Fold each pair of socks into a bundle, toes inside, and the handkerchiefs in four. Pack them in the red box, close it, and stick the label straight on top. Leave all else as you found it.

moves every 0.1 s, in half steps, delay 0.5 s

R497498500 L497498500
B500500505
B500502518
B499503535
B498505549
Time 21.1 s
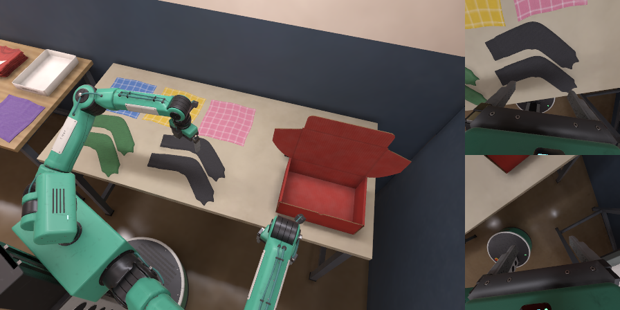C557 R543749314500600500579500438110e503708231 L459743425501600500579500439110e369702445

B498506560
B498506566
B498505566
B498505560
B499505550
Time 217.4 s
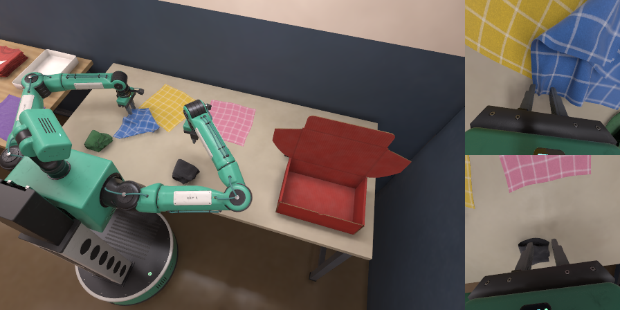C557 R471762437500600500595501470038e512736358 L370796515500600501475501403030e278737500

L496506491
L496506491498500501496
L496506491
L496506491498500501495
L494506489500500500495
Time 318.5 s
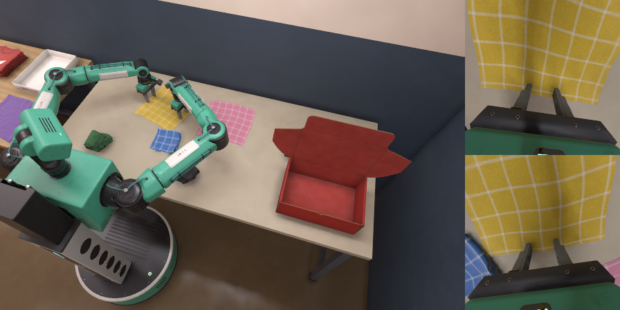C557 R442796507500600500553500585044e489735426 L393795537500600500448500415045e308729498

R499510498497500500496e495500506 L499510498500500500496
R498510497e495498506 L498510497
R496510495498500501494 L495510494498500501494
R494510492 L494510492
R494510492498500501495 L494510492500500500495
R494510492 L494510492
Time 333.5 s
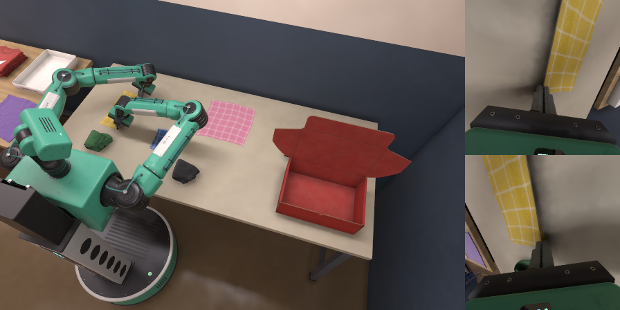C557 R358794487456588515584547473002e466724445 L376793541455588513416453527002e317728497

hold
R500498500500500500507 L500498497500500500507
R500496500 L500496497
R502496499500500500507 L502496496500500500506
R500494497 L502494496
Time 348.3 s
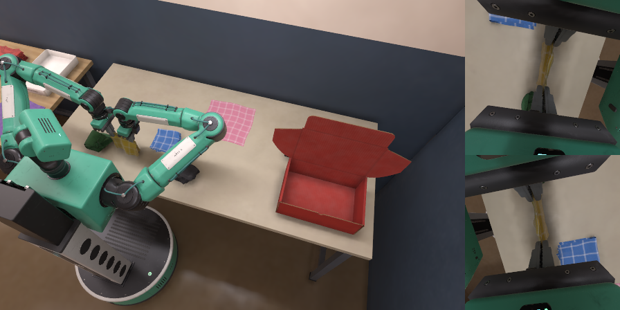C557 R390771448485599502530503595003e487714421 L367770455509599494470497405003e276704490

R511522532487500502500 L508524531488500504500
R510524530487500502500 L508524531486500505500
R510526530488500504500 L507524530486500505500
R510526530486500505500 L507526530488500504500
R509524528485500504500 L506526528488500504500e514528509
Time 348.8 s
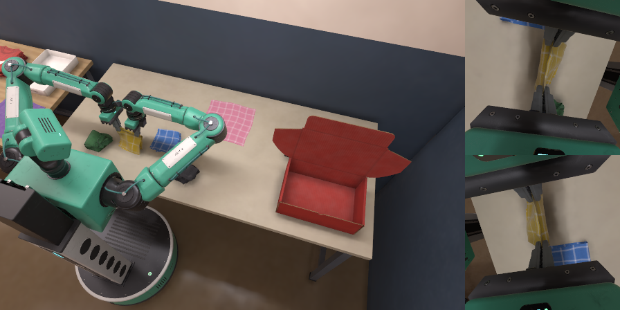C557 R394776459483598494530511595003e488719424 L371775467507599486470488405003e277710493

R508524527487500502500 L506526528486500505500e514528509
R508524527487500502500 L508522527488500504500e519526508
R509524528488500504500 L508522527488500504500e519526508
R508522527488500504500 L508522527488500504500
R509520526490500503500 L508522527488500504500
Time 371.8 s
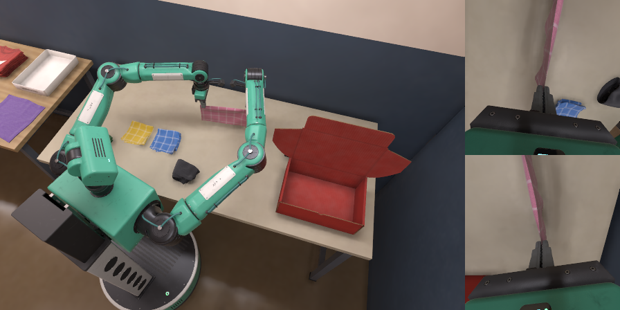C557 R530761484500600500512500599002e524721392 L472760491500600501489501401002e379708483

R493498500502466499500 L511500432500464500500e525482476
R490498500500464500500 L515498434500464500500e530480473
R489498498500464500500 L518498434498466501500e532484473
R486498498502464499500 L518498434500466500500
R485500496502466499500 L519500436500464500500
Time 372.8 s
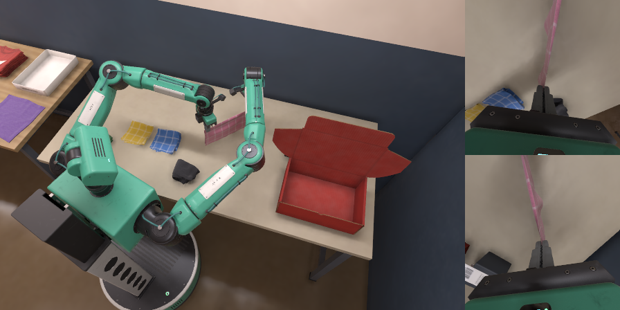C557 R528761485500600500447500585002e523722393 L479761454500600500553500415002e388697473

R492516499500492497500 L502518486
R492520506498500497500 L493522500495500496500
R487520510495500494500e484502519 L486520505492500493500
R482520513496500491500 L478518511494500492500
R478518517496502491500 L475520514494502492500
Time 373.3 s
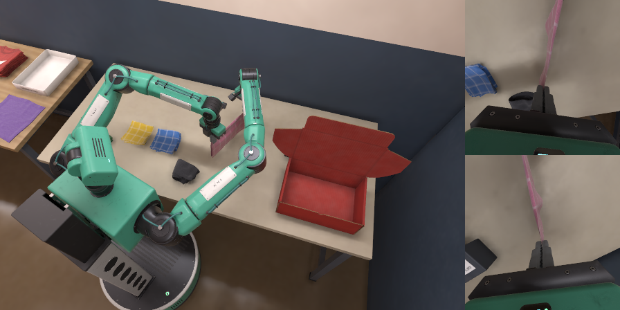C557 R524762483500600500422500563002e525722391 L487761438500600501578501437002e398693463

R476520518496502491500 L474522515491502492500
R474524519494500489500 L472526516490500490500
R473528520493500488500 L470530517490500490500e460520537
R471530522492502486500 L469530518490502490500
R468532521493502488500 L466532518490502490500
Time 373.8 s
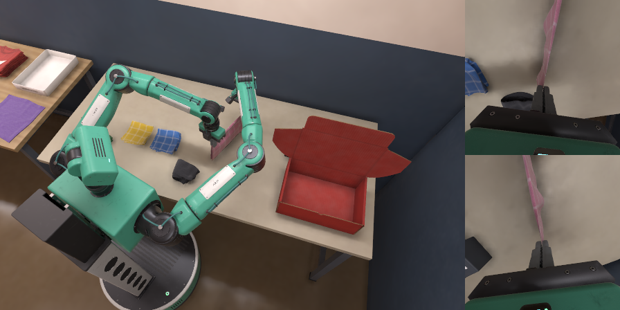C557 R521767485504600497420505560002e523723394 L486766438504600498580496440002e396695466

R467532522493500488500 L466532521492500489500
R470532523493500488500 L466532521492500489500
R470530523493500488500 L466532521490502490500
R471530522492502486500e444514542 L467530520490502490500
R471530522492502486500 L469530518490502490500
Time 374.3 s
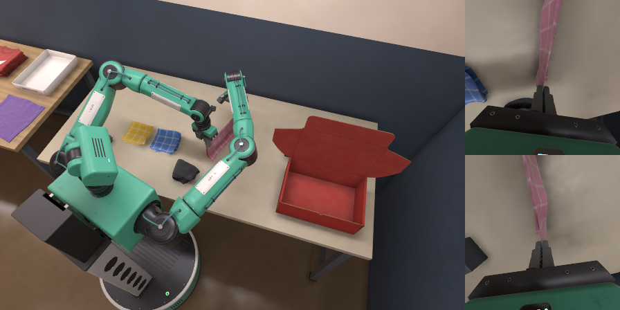C557 R514774490513599490421516559002e516726402 L479773443513599491579484441002e385699476

R470526520493500488500 L470528517492502489500
R472528519493500488500 L470528517492500489500e452534526
R474528519493500488500 L470528517490500490500e451536524
R473528520493500488500 L470528517490502490500e451540524
R473528520493500488500 L470528517492502489500e448542524
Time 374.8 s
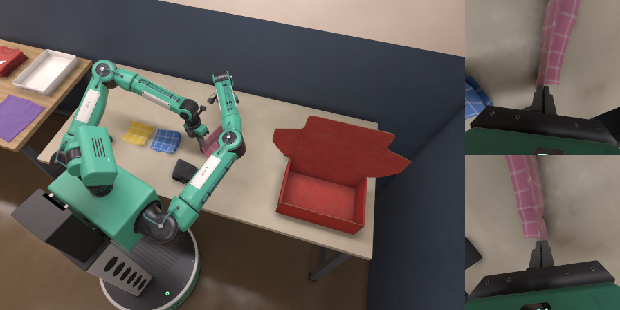C557 R506783496523596482424529558002e504729413 L471782449523596483577471442002e372707485

R474526519493500488500 L472526516492502489500e454540519
R483514510 L482518509e470530513
hold
hold
hold
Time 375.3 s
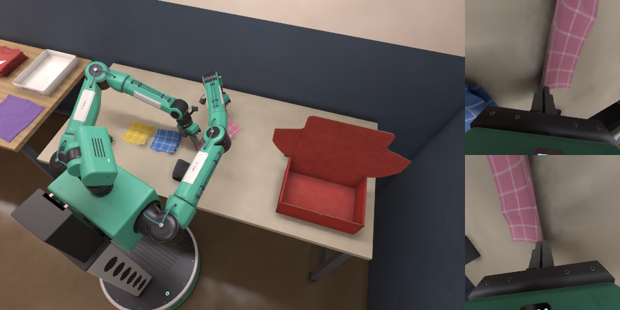C557 R499791501533591475427541555002e489735422 L464790455533591475573459445002e360715492

hold
R502496499502500499506 L496498498500500500506
R502496499502500499511 L498498497500500500511
R500496497503502500500 L498496497
R498496497501502502506 L498496501501502502506
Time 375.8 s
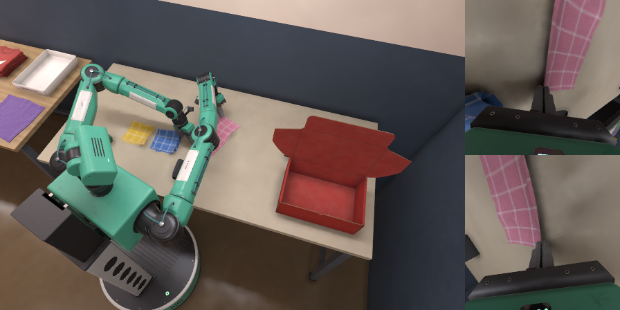C557 R495794504537588471429547553002e478740426 L460793458537589472571453447002e353720494

R498494497501500502500 L498496501
R494496499502500503500 L497496500502500503500
R488494504508500507500 L488494507506500508500
R478492511512500513500 L478494514511500514500
R474492515514500519500 L473494520514500519500
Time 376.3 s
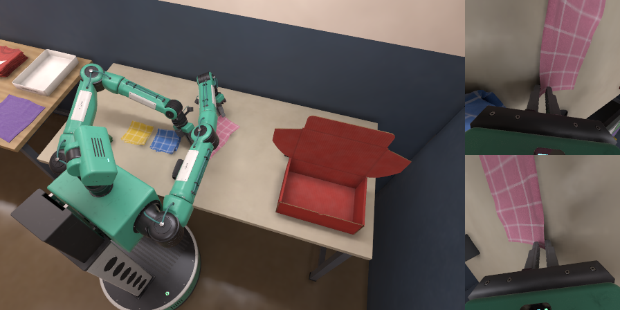C557 R495794505537589472429546553013e478740427 L460793457537589472571453447013e353719494

R474490515514500519508 L476490518514500519509
R486474508513500518500 L488474507514500519500e524458482
R498458497513500518509 L502458496513500518511e538452477
R509448488513500518500 L508450491513502518500
R514448485513502518504 L508452491514504515504
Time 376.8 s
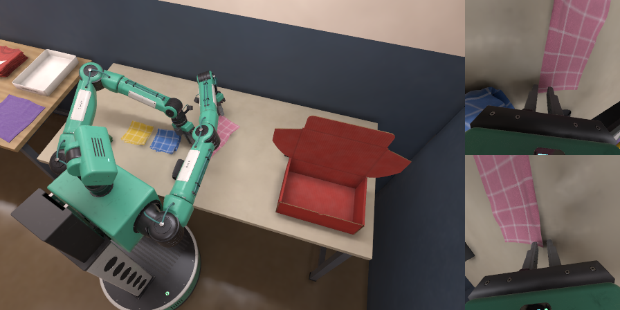C557 R493793507532592476427540556019e479739426 L457792460532592476573460445019e353716493

R523464478510516513500 L498464501513514510500
R532478469507528510504e554490469 L490480510512526506504
R534488465508534507500e558490464 L486488518510532503500
R531488462506536505504e555494464 L487490520510534503504
R529488458506534505500e556500461 L493490520511536502500
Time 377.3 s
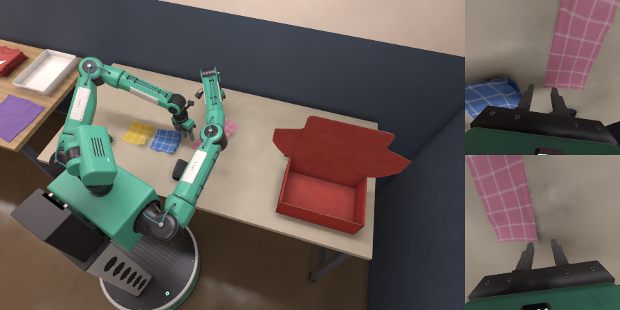C557 R490785509516598488422520559036e489733422 L455784461515598488578481441036e359705488

R526490458506534505504e553498458 L496492521512536499504
R523492458508534507500e552500456 L498492521512534499500
R518492457506534505504e548500454 L500492523510534500504
R515492456504534502500e538496461 L505494524508534497500
R510494457501536502504 L508496524504534495504
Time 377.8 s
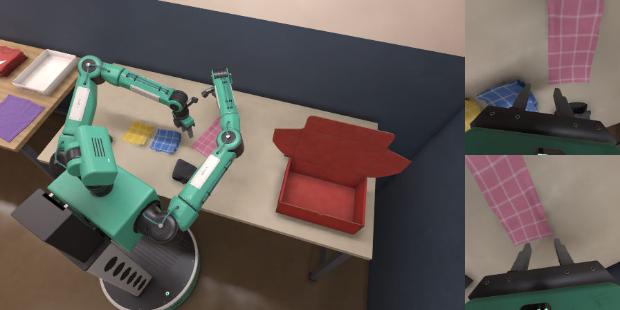C557 R498780501505600494437508577048e506729411 L453779465508600496563492423048e360702486

R508496457500534500500 L511498524501534494500
R506498458498534501500 L514500525501534494500e499520508
R502500459498534501500 L517500522502534493500
R497500460499534498500 L520500520500534493500
R494502462499534498500 L523504518500534493500
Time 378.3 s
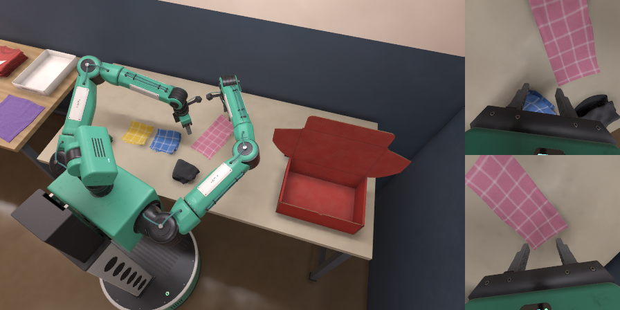C557 R504778490500600500465500594056e520728398 L453777471509600503535500406056e359703487

R492504463498534501500e516498475 L528506517500534493500
R490506467498534501500e513498480 L531506514500534493500
R489506468500534500500e511500484 L531506512500534493500
R484508472500534500500e507500490 L533508508498534494500
R484508475500534500500 L536510505498534494500
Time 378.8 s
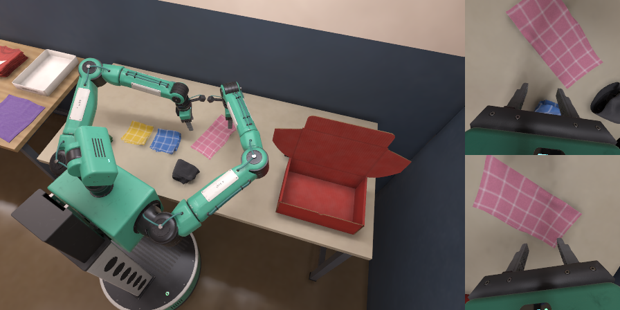C557 R505778479500600500497500600060e528727389 L457777478515599500503500400060e358709490

R482510479498534501500 L537510502498534494500
R481512482498534501500 L537512500498534494500e536526498
R479512486499536498500 L539512496498534494500
R482510489499532498500 L536510491498532494500
R487506492500520500500 L522506493499520496500
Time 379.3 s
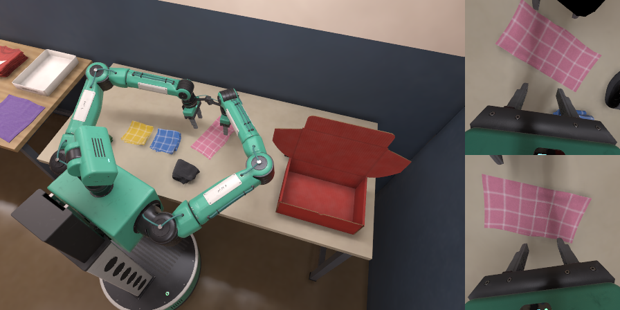C557 R502780471500600501529499596060e532726382 L465779482519598494471499404060e363716492

hold
R497498500
hold
R499504498 L496504498
R500536493 L500534493
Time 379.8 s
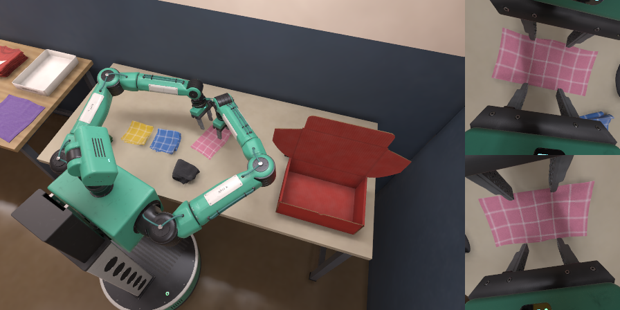C557 R497784466501600500558500581060e533727381 L476783481520597485442500419060e372724491

R500566490e506530501 L500564487
R500560493e504528502 L500560490
R500536497e501518504 L496534495
R498516497 L498516497
R496508498 L496510498
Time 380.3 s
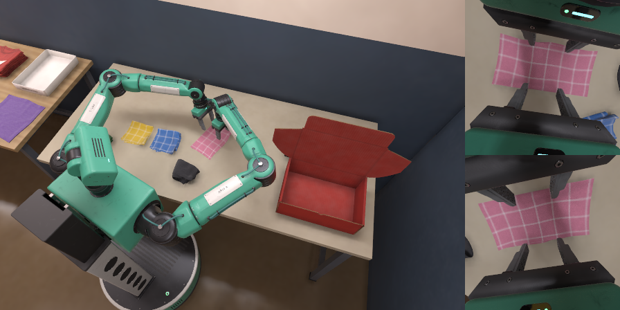C557 R497784466500600500561500580060e533727381 L477783481521597485440500420060e373724491

hold
R500508500
hold
hold
hold
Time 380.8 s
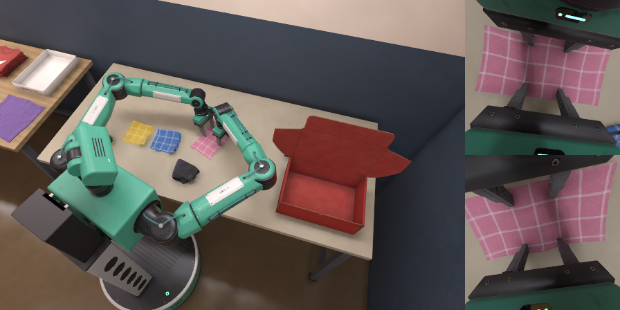C557 R497796465500600500560499580060e535732380 L477795480521597485440501420060e374730492

R499508498498500501495 L497508500498500501495
R498510497 L496508498
R496510495498500501490 L495508496500500503495
R495510494 L494508492
R494510492498500501495 L494508492498500501494
R494510492 L492508493
R494510492498500501495 L492508493498500501495
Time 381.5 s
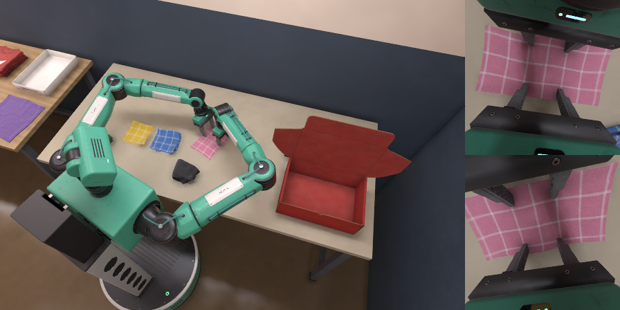C557 R497796465500600501561499580059e534732380 L477795480522596485440501420055e373730492

R494510492 L494508492
R494510492498500501495 L495508494500500503495
R494510492 L494508492
R494510492497500500494 L492510493498500501494
R494510492 L492510493
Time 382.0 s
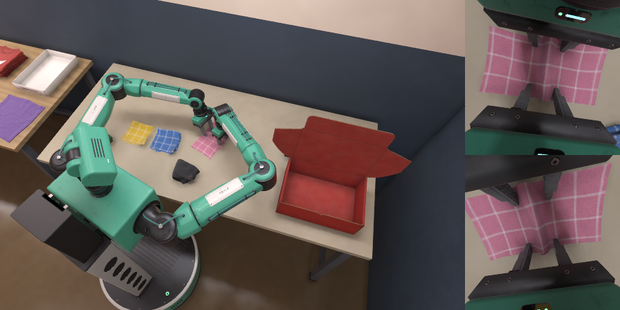C557 R496796464500600501561499580044e535732380 L477795479522596485440501420044e373730492

R495510494498500501495 L492510493498500501495e500502500
R496510491 L494510492e502498499
R496510491498500501495 L495510494498500501495
R496510491 L494510492
R495510494498500501494 L494510492500500503494
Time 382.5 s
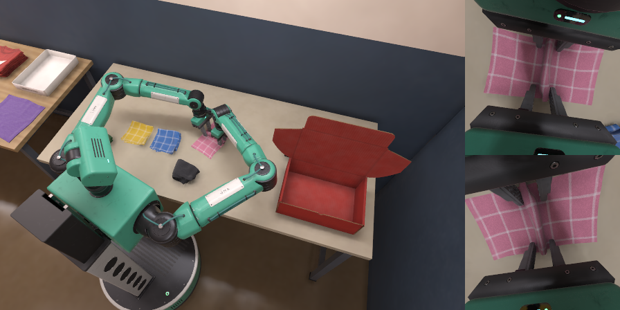C557 R495796463500600501561499579028e535732379 L476795477521597485440501420028e372730493

R495510494 L494510492
R494510492498500501495 L494510492498500501496
R494510492 L492510493
R496510491499500498495 L492510493498500501495
R496512491500500500495 L492510493
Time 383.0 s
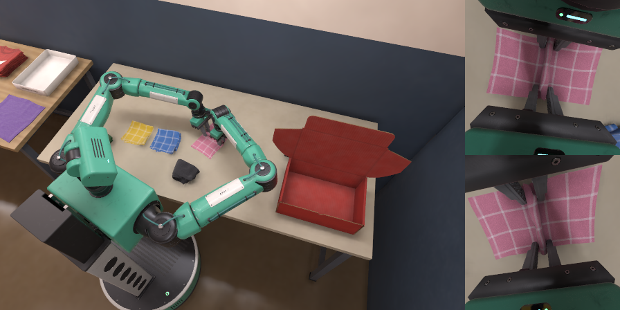C557 R494796462500600501561499579019e535732378 L475795476522596485440501420019e371729493

R497512492498500501500 L492510493
hold
R498512494
hold
hold
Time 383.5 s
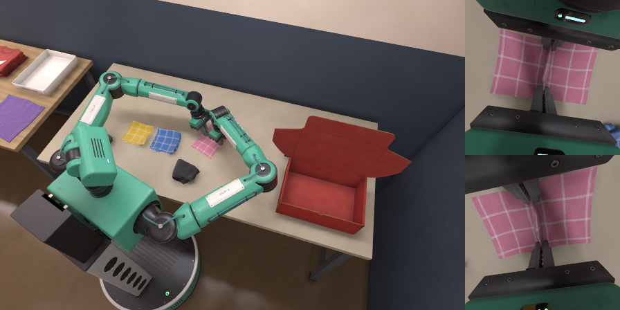C557 R493796460501600501561499580003e536732378 L474795475522596485440501420003e371728493

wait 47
R499504496 L496504498
R499498496 L496498498
R499490496 L496492498
R499484496500498500500 L496484498
R499480498 L496482498
R499480498 L497482500501498502500
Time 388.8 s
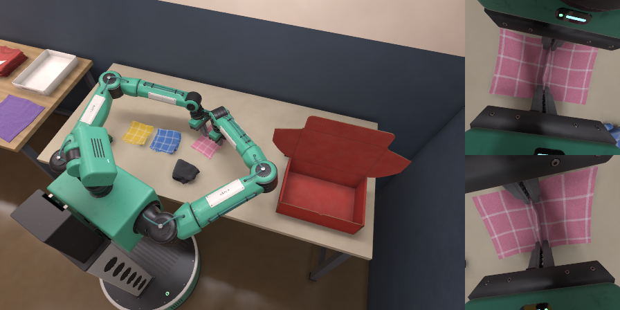C557 R493796460500600501561499580003e536732378 L473795474522596485440501420003e370728493

R499482498e497488502 L498484501
R499482498499498498500 L498484501
R499482498 L497484500
R499482498 L497484500
R499488498500500500500 L499490498500498500500
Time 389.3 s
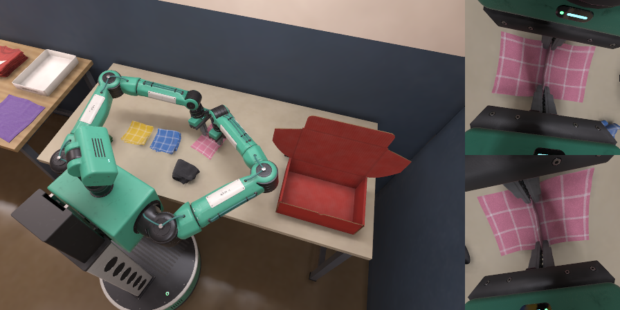C557 R493793459500600501560500580003e536731377 L473792474521597484440500420003e370727493

hold
hold
R499486498501500502500 L497486500501500502500
R499470498502500503500 L497470500502500503500
R499462498502500503500 L497462500504500505500e510472490
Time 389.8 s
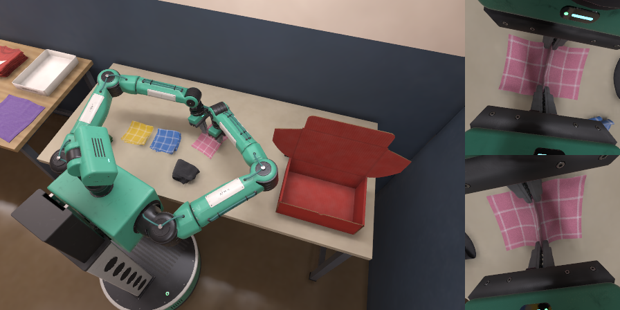C557 R493789460500600500559500581003e535728377 L473788474521597485441500420003e370725492

R499462498502500503500 L497460500505500506500
R500458497502500503500 L499458498505500506500
R500454497504500505500e500482493 L499456498504500505500
R502450493504498505500 L498452494504498505500
R503446488504494505500 L500444487505494506500
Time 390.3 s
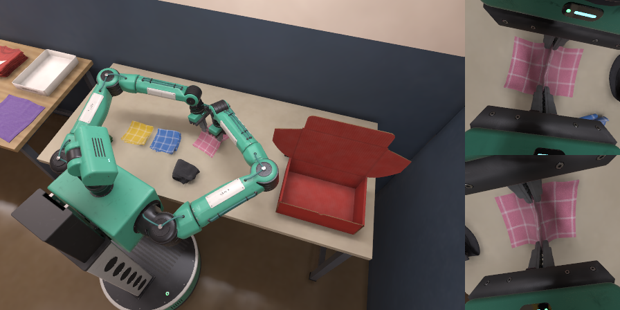C557 R493785460498600501559500581003e536727376 L473784474520597486441500419003e370724492

R506446481504492505500 L502446479505494506500
R509452476504492505500 L503452470505494506500
R510464473502492503500 L503466468504492505500e518472481
R510474470501492502500 L504478465501490502500e515476484
R512482466500490500500 L504486462500490500500
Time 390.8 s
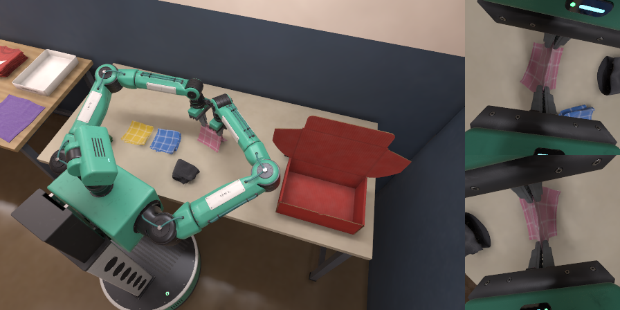C557 R493773459494600504558500581003e536723373 L473772473515598489442500418003e372716489

R512486463499490498500 L505486456500490500500
R513488460499490498500e509494468 L505488454500490500500
R512490459500490500500e511498464 L504490452501490502500
R509492458500490500500 L503494450501490502500
R510496457499490498500 L504498452500490500500
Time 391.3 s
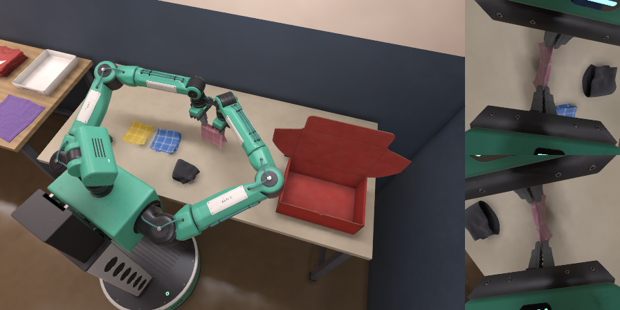C557 R496763452490599506552500586003e539721366 L475762465512599493448500414003e376707484

R510496460499490498500 L502500453500490500500
R507498462500492500500 L501500454500492500500
R506500461500492500500 L501500454500492500500e518488484
R507500460499490498500 L501502454498490501500e518486481
R507500460499490498500 L500502453498490501500
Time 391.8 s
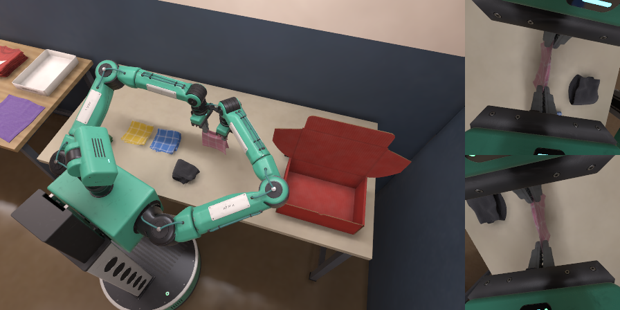C557 R499761442490599505543500590003e542721356 L477760452513599494457500410003e380703480

R504504459499492498500 L498504454500492500500
R504506459500492500500 L498506454500492500500
R504506462500492500500 L499508456500492500500
R502504476 L498506474
L496502491
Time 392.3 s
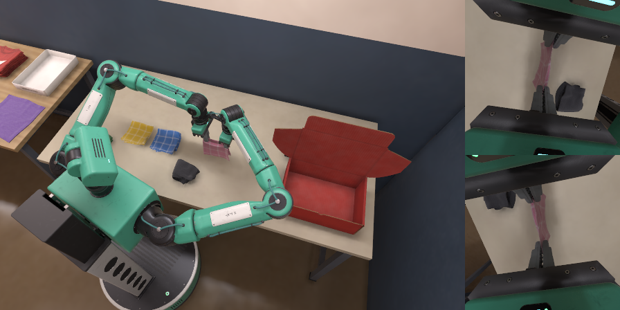C557 R502761431490599504535500594003e544723347 L479760440513599495465500406003e385699476

hold
hold
hold
hold
hold
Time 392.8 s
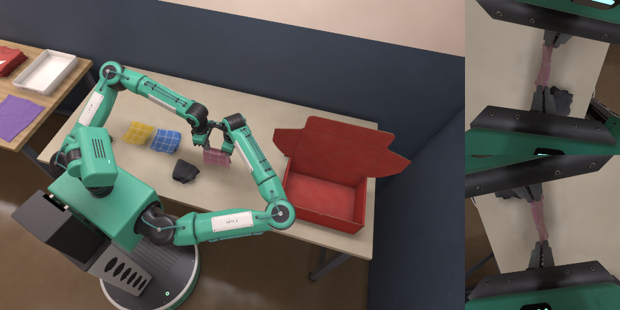C557 R503763423490599504530500595003e546726338 L480761430514599496470500405003e389697472

hold
hold
hold
hold
hold
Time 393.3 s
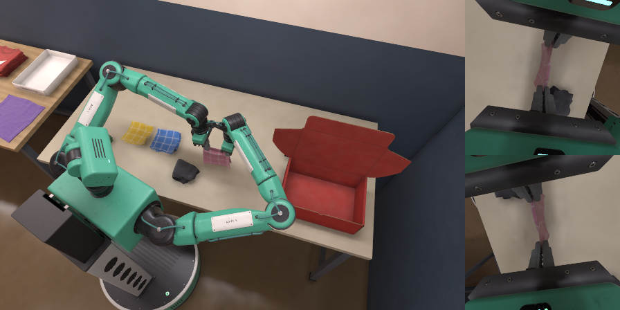C557 R503763423490599503530500595003e546726338 L480761430514599496470500405003e389697472

hold
hold
R500510503 L497512502
R500522507e501502504 L498524507
R503526510 L500528510
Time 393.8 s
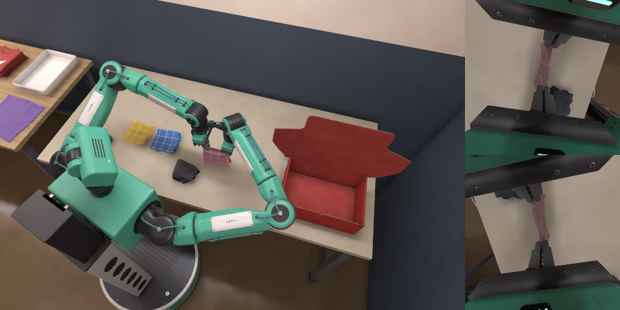C557 R503763423490599503530500595003e546726338 L480761430514599496470500405003e389697472

R502522513 L500526513
R503520518497500500500 L500524517497500502500
R505518524494500502500 L502520523495500504500
R508518531493500500500 L506518531492500503500
R509516536493500500500 L506518535492500503500e500526513
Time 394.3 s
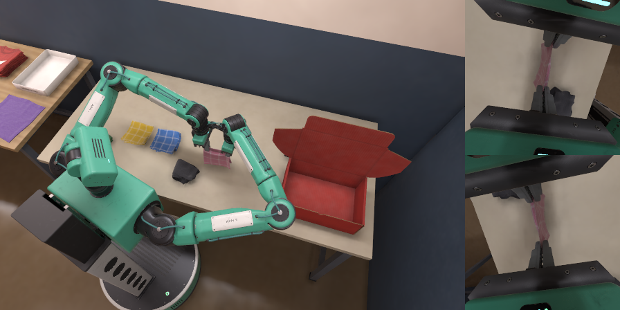C557 R503766424490599503530500595003e546726339 L480764431514599496470500405003e389698473

R509516536494500502500 L506518535492500503500
R509516536492500503500 L506518535494500502500
R510518533490500503500 L508520534491500502500
R507522532487500502500 L507522532488500504500
R507524532487500502500 L506524531486500505500
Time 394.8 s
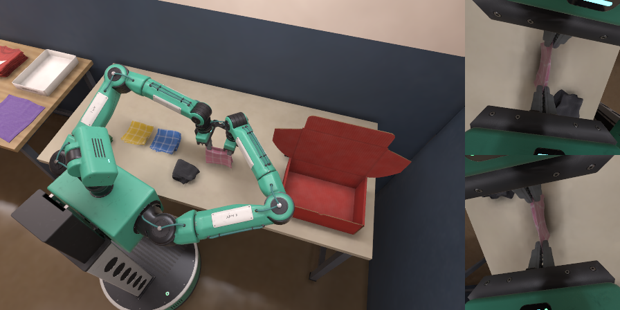C557 R505771430489599499530504595003e546727344 L482770438512599491470495405003e390704476

R507522530487500502500e488504547 L504524529486500505500
R508522527488500504500e486502545 L504524529487498502500
R506522528488500504500e486510545 L506524528487498502500
R506524528487500502500e484516549 L506524528488500504500
R508524527487500502500e483516548 L506524528486500505500
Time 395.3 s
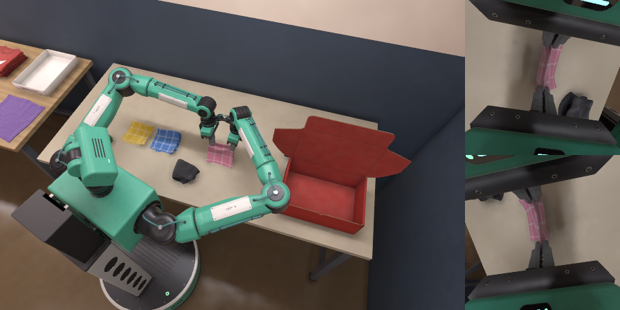C557 R508777439485598489530515594003e544729355 L485775447509598483470486406003e390712480

R508522527488498504500e482514546 L505524526486500505500
R505520526490498503500 L505522526488500504500
R505520526488500501500 L504520525490500503500
R505520524487500502500 L505520524490500503500
R505520524488500504500 L505520524488500504500
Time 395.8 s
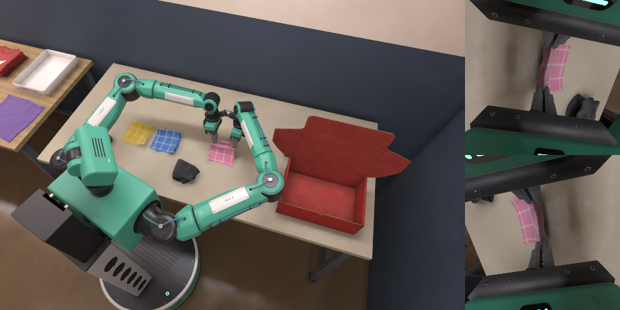C557 R510784447482596477529527592003e540731367 L487782455506595470472473408003e392722482

R505520524490500503500 L505520524488500504500
R505520524490500503500 L505518524488500504500e522528489
R504516522490500503500 L504518522490500503500
R502510513493500500500 L501510512494500502500
hold
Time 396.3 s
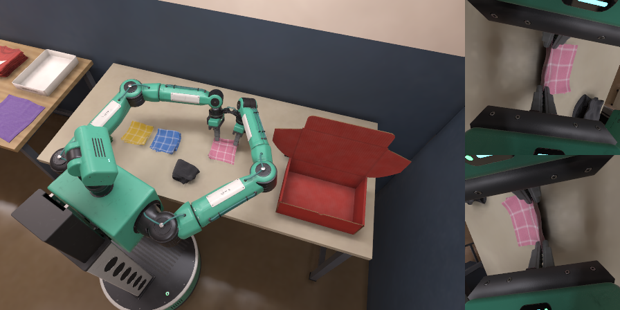C557 R512790454478592466527539588003e535735379 L489789462502591459473461412003e395731483

hold
hold
hold
R499496498500500500506 L498498501500500500506
R499496498500500500511 L498496501500500500512
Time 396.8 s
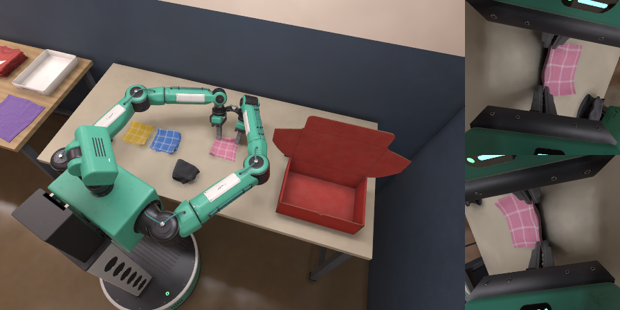C557 R514794460476588458526547584003e530739389 L491793467499587451474453416003e399738481

R497494500 L497494500
R498494501500500500508 L497494500500500500507
R498492501 L498494501
R498494504 L500494503
R501494512 L501492512
